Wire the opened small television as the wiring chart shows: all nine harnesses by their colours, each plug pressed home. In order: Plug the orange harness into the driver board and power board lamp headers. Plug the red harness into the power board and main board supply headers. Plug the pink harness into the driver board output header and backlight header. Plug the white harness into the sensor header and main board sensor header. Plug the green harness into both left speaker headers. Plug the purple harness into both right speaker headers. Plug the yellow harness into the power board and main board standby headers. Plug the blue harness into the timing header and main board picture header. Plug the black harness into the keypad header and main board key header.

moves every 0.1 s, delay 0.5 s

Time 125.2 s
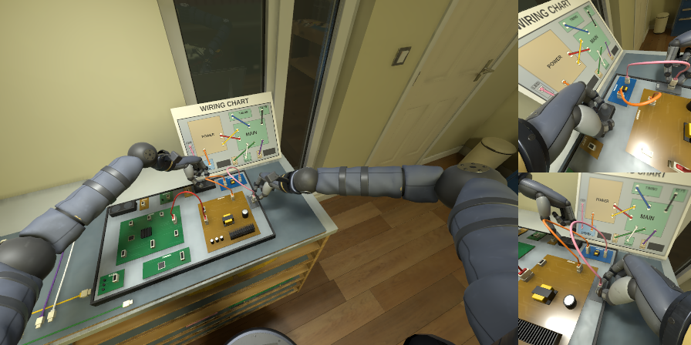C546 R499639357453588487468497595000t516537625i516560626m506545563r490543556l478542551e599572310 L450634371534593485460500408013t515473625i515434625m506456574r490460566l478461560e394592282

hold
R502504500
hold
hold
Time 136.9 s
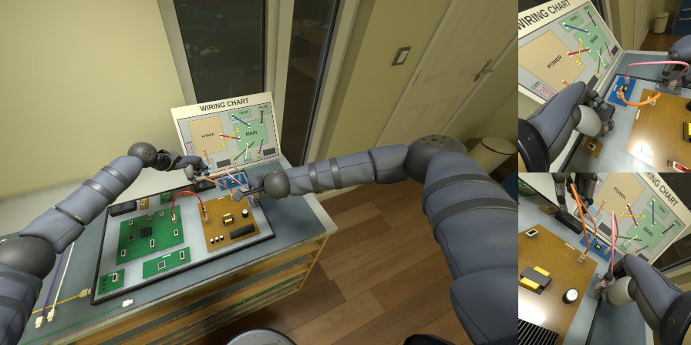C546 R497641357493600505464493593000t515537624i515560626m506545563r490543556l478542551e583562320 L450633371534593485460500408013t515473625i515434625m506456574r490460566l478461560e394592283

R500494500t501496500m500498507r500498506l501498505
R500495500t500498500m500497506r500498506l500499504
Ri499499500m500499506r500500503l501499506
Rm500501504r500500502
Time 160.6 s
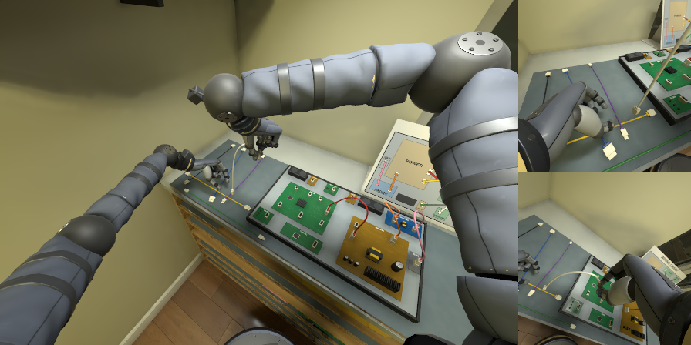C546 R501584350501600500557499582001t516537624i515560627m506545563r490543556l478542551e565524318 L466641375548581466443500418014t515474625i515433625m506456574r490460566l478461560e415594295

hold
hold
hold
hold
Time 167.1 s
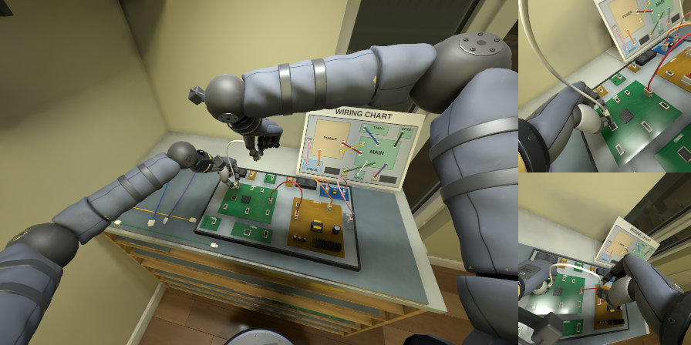C546 R500585350501600500557499582001t515536625i515559627m506544566r490542559l478541553e565524318 L480629363527596487454501411001t516464624i516441625m507455562r490458556l478458551e401591289

R503509506501498503500 L499500501
R506518511501497505500 L498498506500498500500
R509527516501495508500 L497496514500497500500
R512534521502494510500 L494493524500495500500
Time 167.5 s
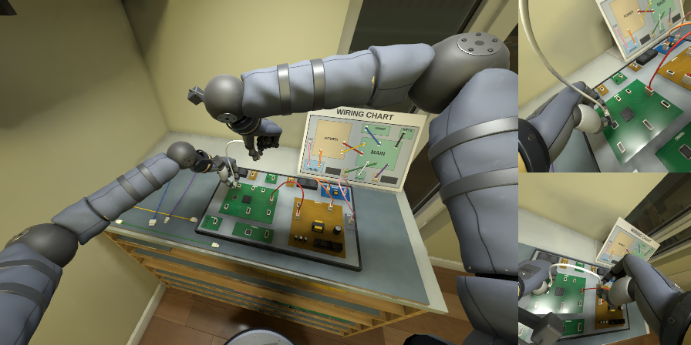C546 R500585350501600500557499582001t515536625i515559627m506544566r490542559l478541553e565524318 L479629363527595487454501411001t516464624i516441625m507455562r490458556l478458551e401591289

R514538524502493512500e532525499 L491492532500493500500
R514539525502493512500t501509497i502489496 L488494534500492499500
R513539525503493512500t501511497i502488496m500500499r500500499 L486498531500493499500
R513539525503493512500t501512497i502487496m500500498r500501498l500501499 L484505525500494500500
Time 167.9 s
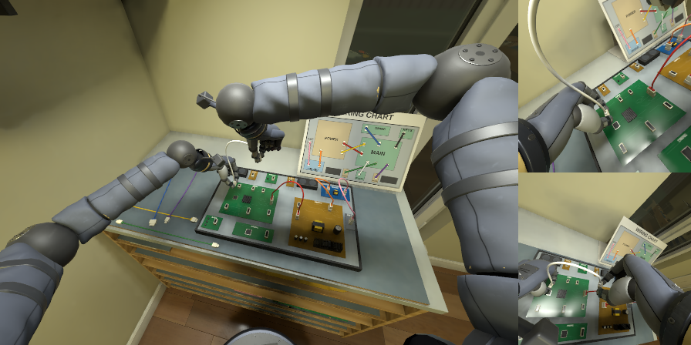C546 R503592355493600502553502585001t515536625i515559627m506544566r490542559l478541553e571530319 L479628366527595488456501410001t516464624i516441625m507455562r490458556l478458551e402590290

R513539525503493512500t501514496i502487496m500500497l500501498 L484510521500495500500
R514539526503493513500i502485495r499501498e521529493 L485512521500494500500
R514539525503492513500m500501498 L486512522500493500500
R513536523502493511500 L487511521501494500500
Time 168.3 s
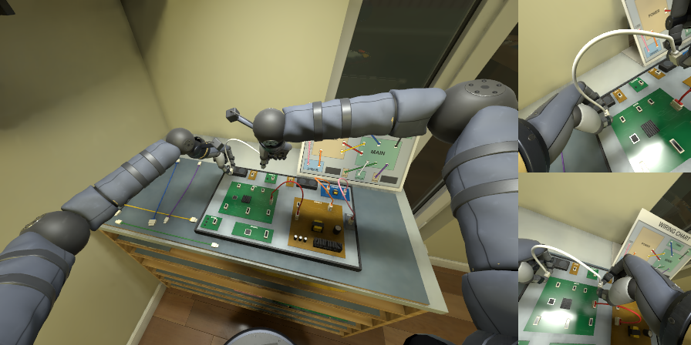C546 R507609366476597503543508590001t515536625i516559627m506544566r490542559l478541553e584542318 L474625380530595490466501406001t516464624i516441625m507455562r490458556l478458551e407587295

R511531520502495509500r500500499 L488510518501495500500
R507521514502496507500 L492506514500496500500
R504512508502498505500e501507499 L494504508500497500500
R502504504t502511496i502487495e500501500 L498501503
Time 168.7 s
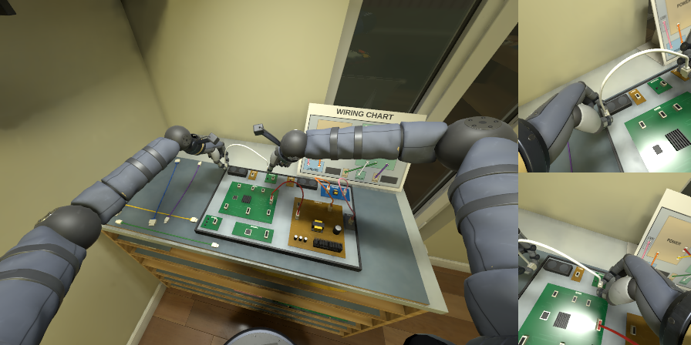C546 R513628378457590502529512595001t515536625i515559627m507545563r490543556l478542551e593555316 L466631391531595493475501403001t516464624i516441625m507455562r490458556l478458551e412587297

Rt501508498i501490497
R500500500t501507498i501492498m500499502r500500501l501500501
Rt501508498r500499502l501499502
Rm500499503r500499502
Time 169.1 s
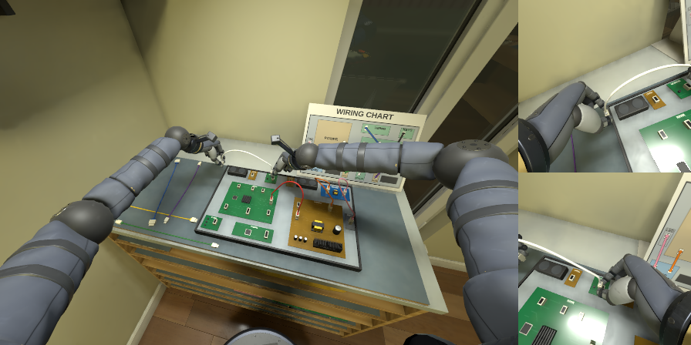C546 R516636383449586502524512596001t515536625i515559627m507545563r490543556l478542551e595562314 L463634396531595494480501402001t516464624i516441625m507455562r490458556l478458551e416586299

Rr500499502
hold
Lt502488496i501510497r500499500
R501502500499500499500
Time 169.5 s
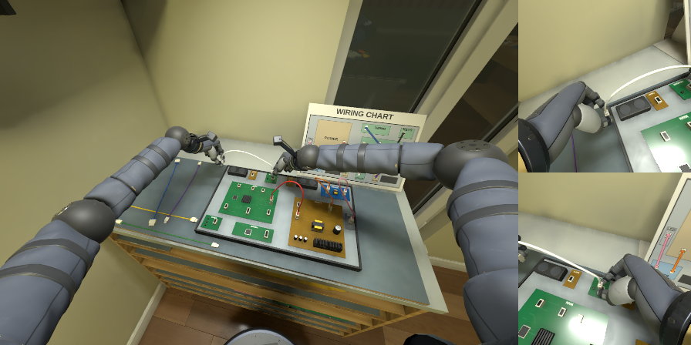C546 R516636383449586502524512596001t515535625i515559627m507545564r490543557l478541552e595562314 L463633396531595495480501402001t516464624i516441625m507455562r490458556l478458551e416586300

R503506499499501498500t501509497
R504507499499502498500
R502507499
R500505500i502490497
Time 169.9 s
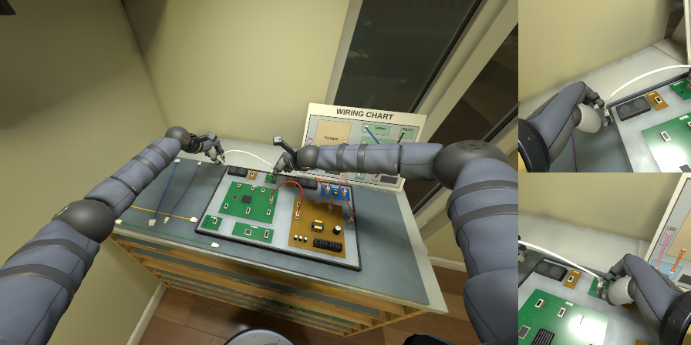C546 R516636383449586502524512596001t515536625i515559627m507544566r490542559l479541553e595562314 L463633396531595495480501402001t516464624i516441625m507455562r490457556l478458551e416586300

R500503500
R499501501
R498501502
R498501503501498501500
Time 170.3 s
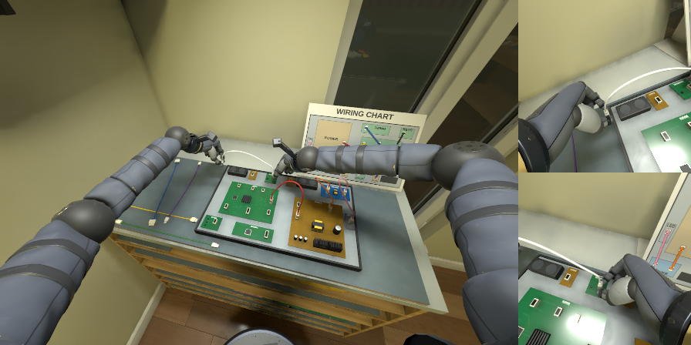C546 R517639383451587502526513596001t515536625i515559627m507544566r490542559l479541553e595563314 L463633396531595495480501402001t516464624i516441625m507455562r490457556l478458551e416586300

R498500504503497502500
R500501502506499503500
R500502499508502505500t502511497m500500499r500500499
R501502498509504506500t501512496i501489496r500501498l500500499
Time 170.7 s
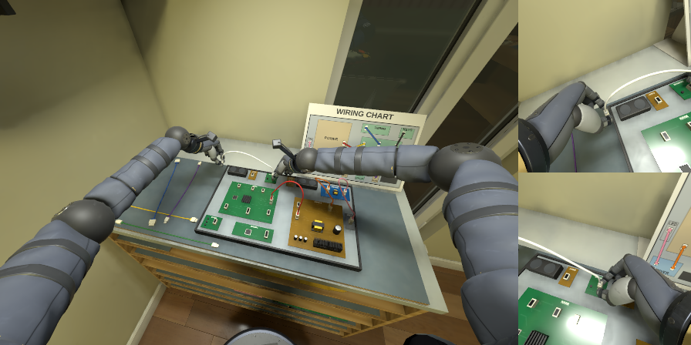C546 R517640384451587502526513596001t515536625i516559627m507544566r490542559l479541553e594564315 L463633396531595495480501402001t516464624i516441625m507455562r490457556l478458551e416586300

R502502497509503507500t501514496i501488496m500501498l500501499
R503502497508500505500t502514496i502487496m500501498r500501498l500501499
R503502497506498501500t502515495i503485495l500501499
R501501497502500496500m500500498
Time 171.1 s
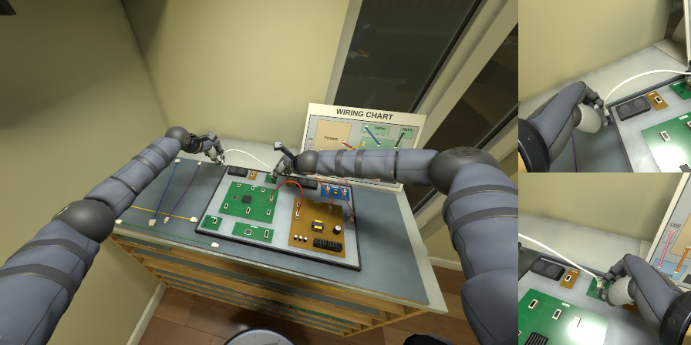C546 R516640385447584508524506597001t515535625i516558627m507544566r490542559l479541553e596567313 L463633396531595495480501402001t516464624i516441625m507455562r490457556l478458551e416586300

R499501498497503490500i502484494e490489509 Lt501490496i502512496
R497500500494503486500t500512496i501485495
R496500502492500485500t500508498i501489497
R497501503492498485500t500507498i502491497m500500501
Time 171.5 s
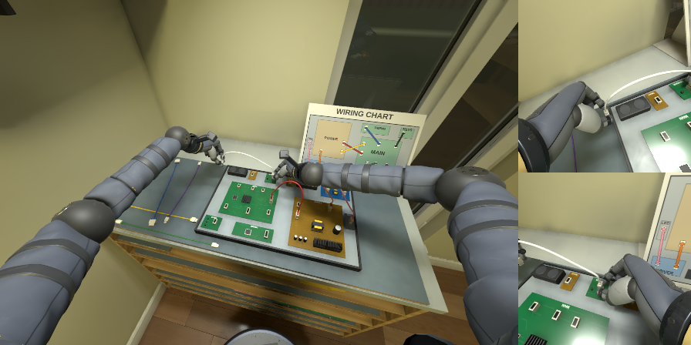C546 R517640383442580517525497597001t516536625i516559627m507545564r490543557l478542552e601574308 L463633396531595495480501402001t516464624i516441625m507455562r490457556l478458551e416586300

R498501502494499485500t500509497i502490497m500499502r500500501l501499501e478484513
R498501500496500489500t500511497i502489497
R499501500498500494500t499512496i501488496
Rt499513496i501486495m500501499r500500499l500501499
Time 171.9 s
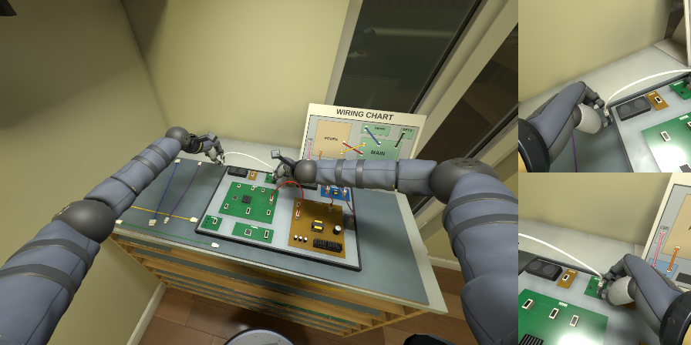C546 R517640384460591511526500597001t516536625i516559627m507545563r490543556l478542551e595568314 L463634396531595495480501402001t516464624i516441625m507455562r490457556l478458551e417587300

Rt500514496i502484495
Rt500514495i503483494
R501502500500498500500t501522491i504476490
R502503501499496501500t502529487i506469486
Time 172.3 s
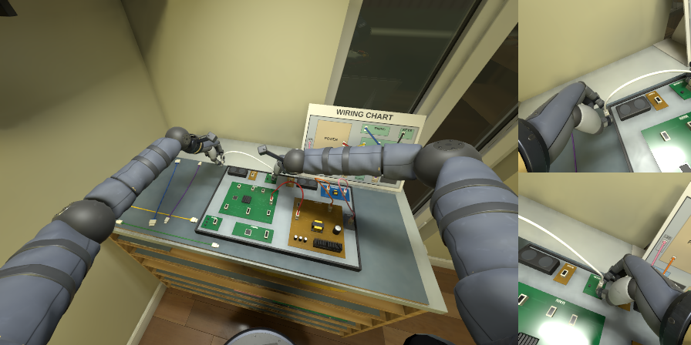C546 R517640384472596506526501597000t516537624i516559627m507544564r490543557l479541552e588563317 L463634396531595495480501402001t516464624i516441625m507455562r490457556l478458551e417587300

R502504500501499500500i504469485
R501505498506506498500t502529487
R500506498506507498500
R501506500501501500500
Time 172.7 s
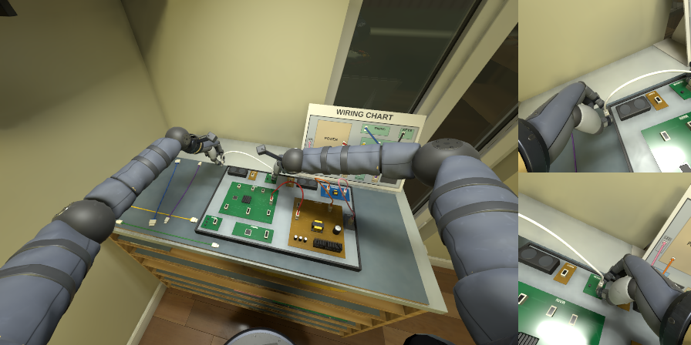C546 R517641384472596506524501597000t516537624i519559627m507545563r490543556l478542551e588563317 L463634396531595495480501402001t516464624i516441625m507455562r490457556l478458551e416587300

R502506501498497501500
R502506501498498501500
Lt500490497
R501506500499500500500
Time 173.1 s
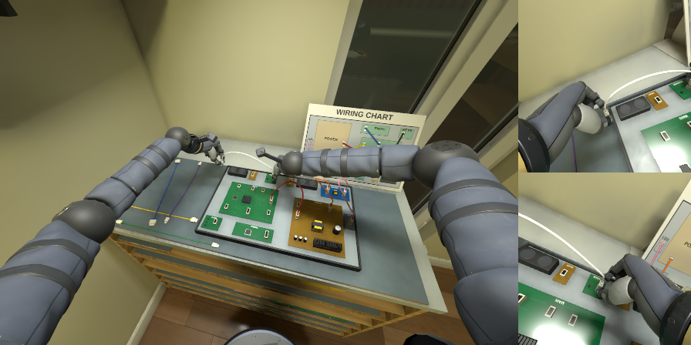C546 R517641384474596512528495596000t516537624i516558626m507545563r490543556l478542551e588565318 L463634396531595495480501402001t516464624i516441625m507455562r490457556l478458551e417587300

hold
hold
R503506500t503533483i507465482m500500499
R503506499501500499500t503536481i507462479e500500500
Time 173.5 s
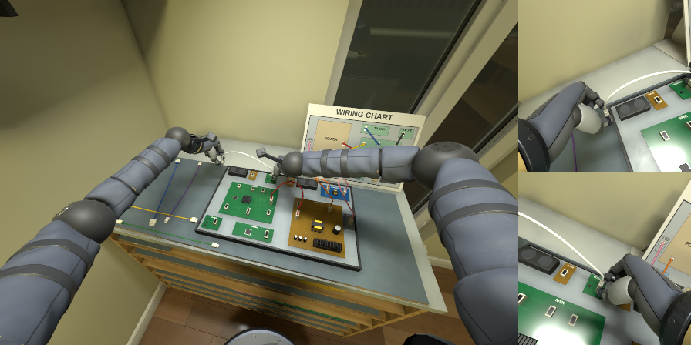C546 R516641384472596510526497597000t516537624i516558626m507545563r490543556l478542551e588565318 L463634396531595495480501402001t516464624i516441625m507455562r490457556l478458551e416587300

R502507499505500498500t504537480i508462478e501503499
R502507499508500498500i508461478e502507498
R503507500501501500500t503536480e501504499
R504508501494501501500e500499500
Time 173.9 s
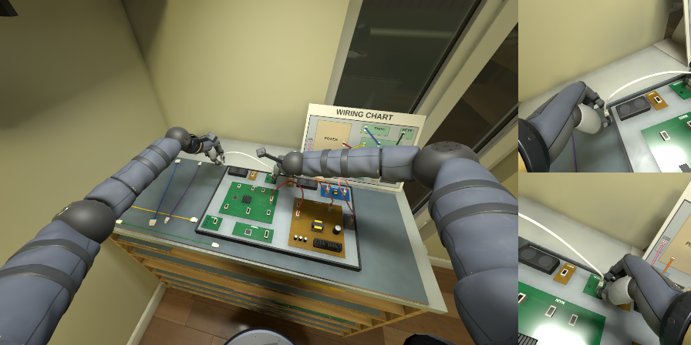C546 R517641384472596510525497597000t516538624i516558626m507545563r490543556l478542551e588565317 L463634396531595495480501402001t515464624i516441625m507455562r490457556l478458551e417587300

R502508501498500500500e499502500
R501508500505500498500e500506499
R502508500503500499500
R503508501498500500500
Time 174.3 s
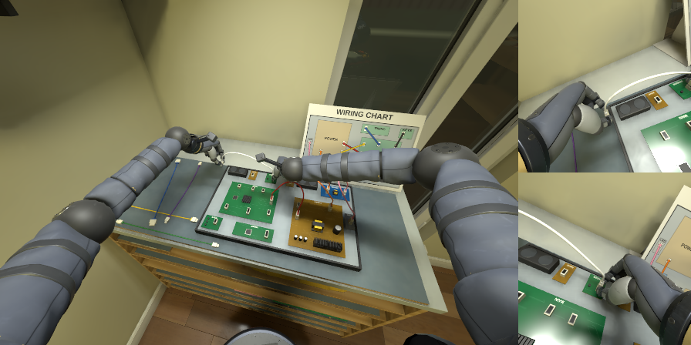C546 R517641384474595515525491596000t517538624i516559627m507545562r490543556l478542551e589565317 L463634396531595495480501402001t515464624i516441625m507455562r490457556l478458551e417587300

hold
R502508501498501500500
hold
hold
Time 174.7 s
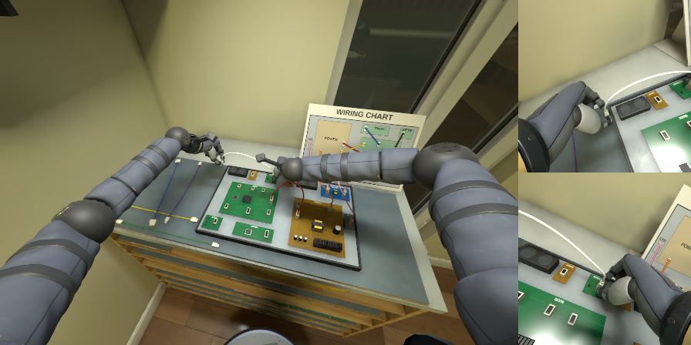C546 R517641384474595516525490596000t517538624i516559627m507545562r490543556l478542551e589565318 L463633396531595495480501402001t515464624i516441625m507455562r490457556l478458551e417587300

R501506501t501528487i506469485
R499504502t500510497i502489497
R497502502t500499500i500501500
R497501502t501499500i500502500
